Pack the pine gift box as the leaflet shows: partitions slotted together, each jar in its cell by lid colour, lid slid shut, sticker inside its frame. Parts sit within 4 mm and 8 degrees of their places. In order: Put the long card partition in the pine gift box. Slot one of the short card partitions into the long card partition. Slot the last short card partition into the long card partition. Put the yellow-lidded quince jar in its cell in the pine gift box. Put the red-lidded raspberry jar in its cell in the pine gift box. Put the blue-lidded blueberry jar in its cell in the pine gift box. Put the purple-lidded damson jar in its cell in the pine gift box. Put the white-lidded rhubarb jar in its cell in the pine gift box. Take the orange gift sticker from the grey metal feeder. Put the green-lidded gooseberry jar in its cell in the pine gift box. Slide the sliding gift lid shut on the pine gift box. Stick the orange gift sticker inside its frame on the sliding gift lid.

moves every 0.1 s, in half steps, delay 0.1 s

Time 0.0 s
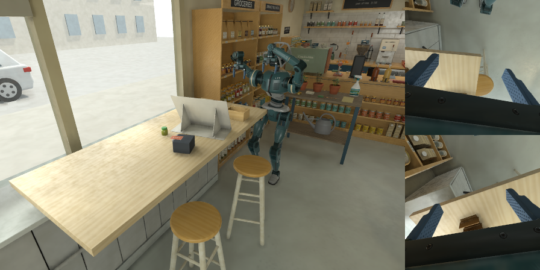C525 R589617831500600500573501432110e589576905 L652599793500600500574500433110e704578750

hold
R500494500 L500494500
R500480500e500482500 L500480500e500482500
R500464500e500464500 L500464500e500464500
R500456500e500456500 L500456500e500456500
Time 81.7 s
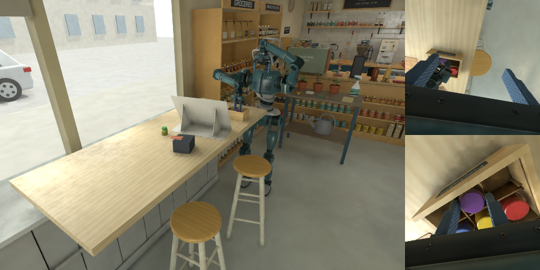C525 R571664719500600500559500419049e534599783 L619587738500600500582500443110e676566701

hold
hold
R500500500
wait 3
R500480500
R498458502
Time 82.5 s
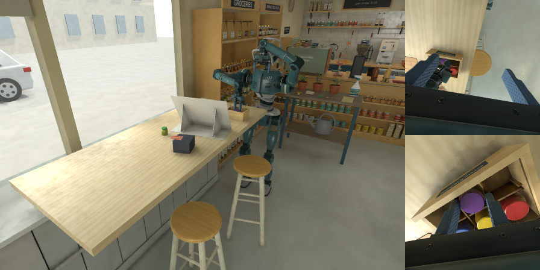C525 R571664719500600500559500420045e534599783 L619587738500600500582500443110e676566701

R486438509500504500500
R469432523500510500517
R438454544500518500500e473482563
R413484563500526500500e463496587
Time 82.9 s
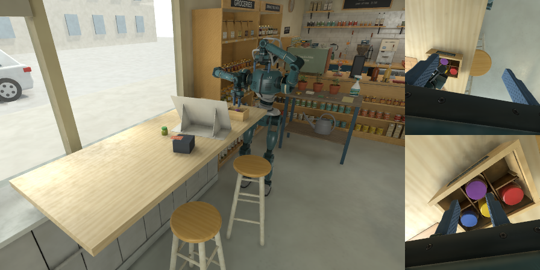C525 R568652721500600500556500417050e533594788 L619587737500600500582500443110e676566701

R401498570500530500500e462508595
R401500570500530500500e470512593
R403500570502530500500e479512587
R401500570502530500500e482518589
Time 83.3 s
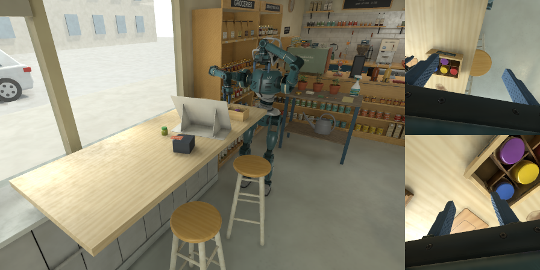C525 R547649735500600499538499407062e525595807 L619587738500600500582500443110e676566701

R399500570500530500500e489518584
R401500570500530500500e495518576
R399498570502530500500e499516570
R401498568502530500500
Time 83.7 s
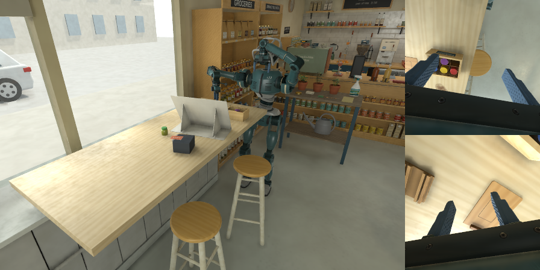C525 R525649751500600500515500401062e522599826 L619587738500600500582500443110e676566701

R403498568500530500500
R401500570500530500500
R401500570500530502500
R401500568500530502500
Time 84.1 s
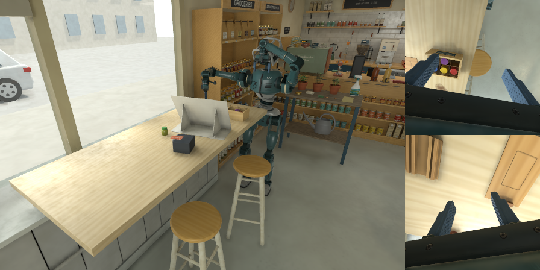C525 R503649766501600500492500400062e523603838 L619587738500600500582500443110e676566701

R399498570500530500500e503504518
R401498568500528500500e502494506
R403498566502528502500
R414500561502526502500
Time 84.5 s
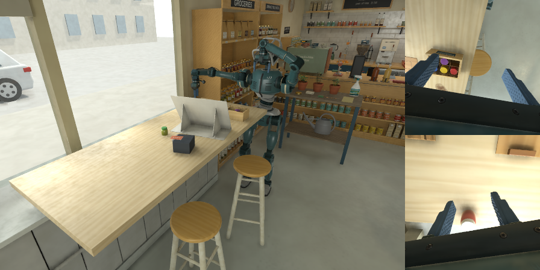C525 R481649781501600499470500405062e523605843 L619587738500600500582500443110e676566701

R432500545500522502500
R453500530500514502500
R477498513500506502500
R494498502
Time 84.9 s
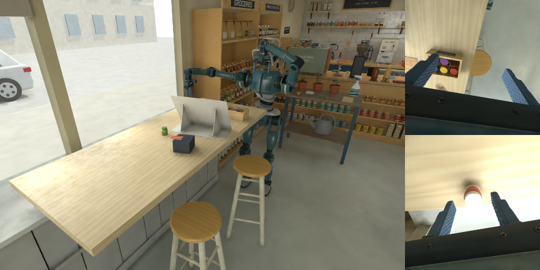C525 R466649792501600500455500411062e523605840 L619587738500600500582500443110e676566701

hold
hold
hold
R492516506
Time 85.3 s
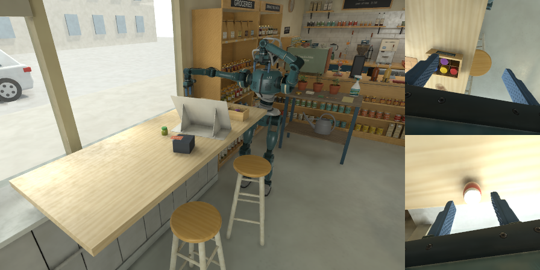C525 R465649792500600500454500411062e523605840 L619587738500600500582500443110e676566701

R483534513502500500500
R477550519
R475558517
R486554511
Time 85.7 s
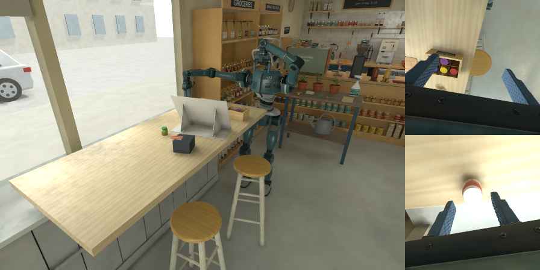C525 R462655795500600500454501411062e522606839 L619587738500600500582500443110e676566701

R496542504
R500524502
hold
hold
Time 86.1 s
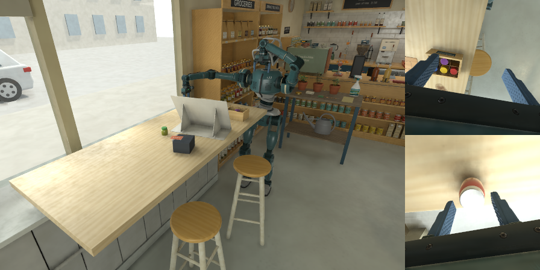C525 R460664797500600501454501411062e522610839 L619587738500600500582500443110e676566701

hold
R500500500500500500460
R500500500500500500460
R500500500500500500460
R500500500500500500460
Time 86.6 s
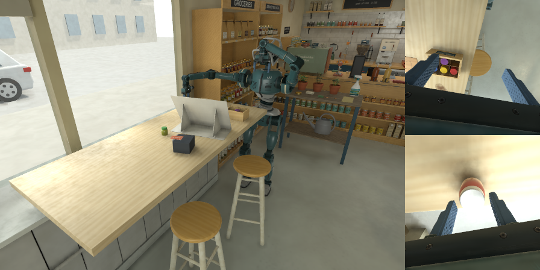C525 R460665797500600501454501411052e522610839 L619587738500600500582500443110e676566701

R500500500500500500460
R500500500500500500490
R500500500500500500490
R500500500500500500490
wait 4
R500480500
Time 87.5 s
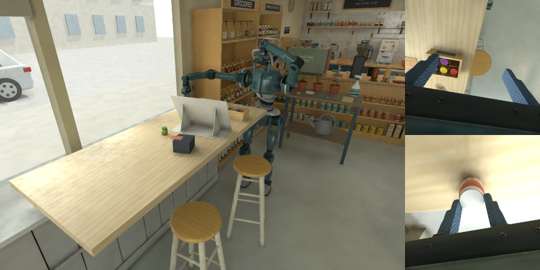C525 R460664797500600501454501411040e522610839 L619587738500600500582500443110e676566701

R504458496500498500500
R529448479500480500500e506480510
R560452458500462500500e507482520
R584462443500448500500e507490522
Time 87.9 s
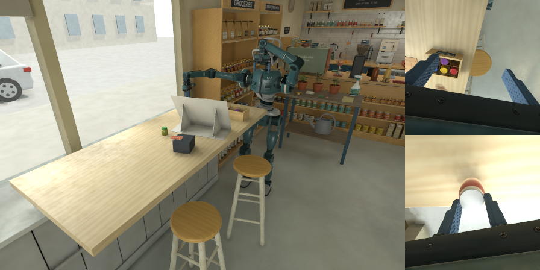C525 R465656793500600501464500407040e522607840 L619587738500600500582500443110e676566701

R595476436500438500500e505494516
R601482432500434500500
R603482428500434500500
R603480430500434498500
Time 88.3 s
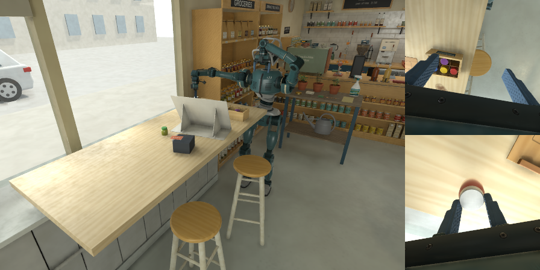C525 R485651779499600500509500400040e523605844 L619587738500600500582500443110e676566701

R601482432500434498500
R601482430500434498500e495480466
R601482430500436498500e496476456
R603480428500434500500e496476448
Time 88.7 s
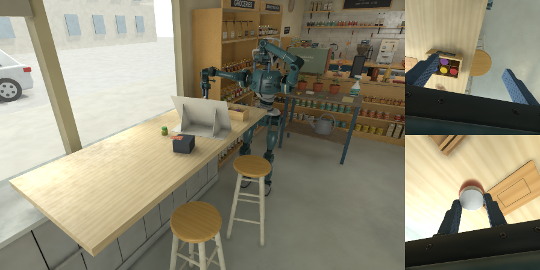C525 R507647765500600500555501417040e523603839 L619587738500600500582500443110e676566701

R601482428498434500500e498476440
R599482430500434498500e501476434
R599482432500436500500e505476426
R601482430500436500500e509476420
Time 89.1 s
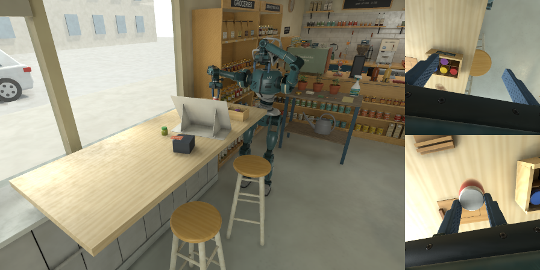C525 R530643749500600500589500454040e523597826 L619587738500600500582500443110e676566701

R599480432500436498500e515476419
R595482436500438498500e519480419
R586484439498444500500e523482423
R568488453498456500500
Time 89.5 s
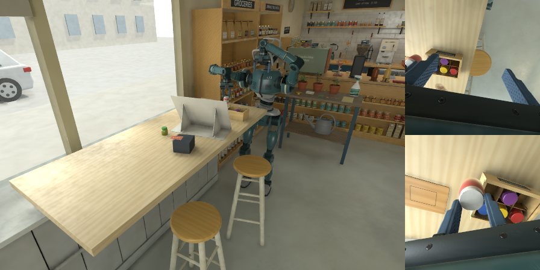C525 R551639735500600501600500500040e526592807 L619587737500600500582500443110e676566701

R545492470500470500500
R521496485500486500500
R506498496
hold
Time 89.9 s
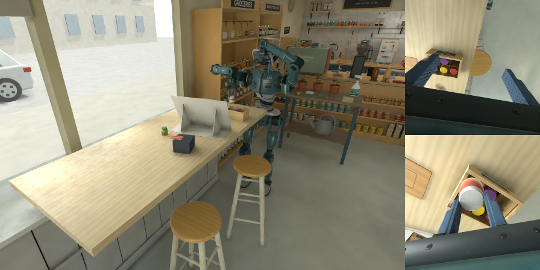C525 R560637729500600500598500519040e530590797 L619587737500600500582500443110e676566701

hold
R500512488
R503526476
R503532480500498500500
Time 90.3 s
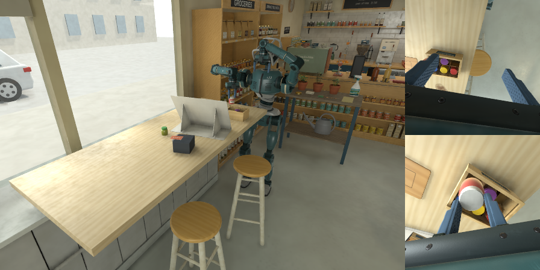C525 R560639727500600500598500519040e530591797 L619587738500600500582500443110e676566701

R500532490
R500536498498500500500
R500538500
R500546500e496516498
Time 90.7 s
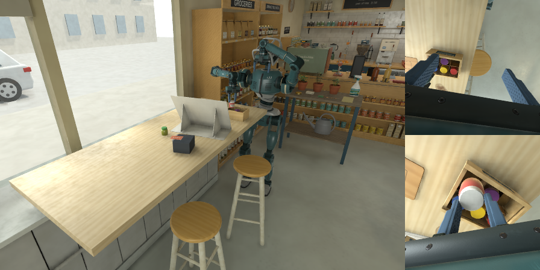C525 R560647725500600500598500520040e530594794 L619587738500600500582500443110e676566701

R500554500e496518498
R500554500e496520496
R500548500
R500538500
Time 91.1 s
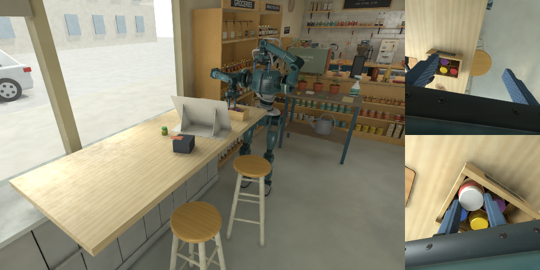C525 R560658725500600500598500520040e529599794 L619587738500600500582500443110e676566701

R500526502
R500512500
R500504500
hold
hold
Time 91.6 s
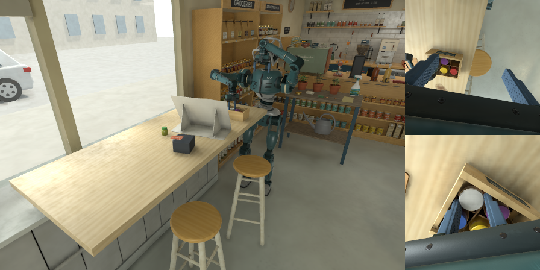C525 R560663725500600499598500520040e528601793 L619587738500600500582500443110e676566701

R500500500
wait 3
R500500500500500500514
R500500500500500500505
hold
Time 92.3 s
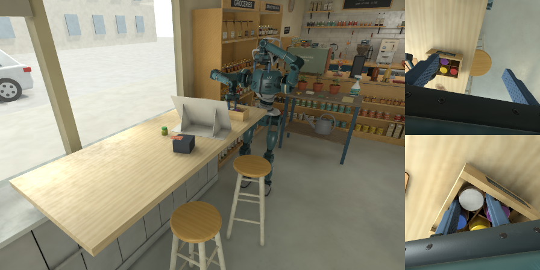C525 R561663725500600500598500520049e528601793 L619587738500600500582500443110e676566701

hold
hold
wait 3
R500482500
R498458502500502500500
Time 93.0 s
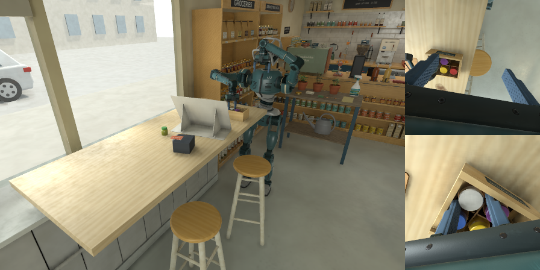C525 R560663725500600500598500520045e528601793 L619587738500600500582500443110e676566701

R488436512498512500500
R473426523496526498517
R454436538494546498500
R436454552492562500500e483482579
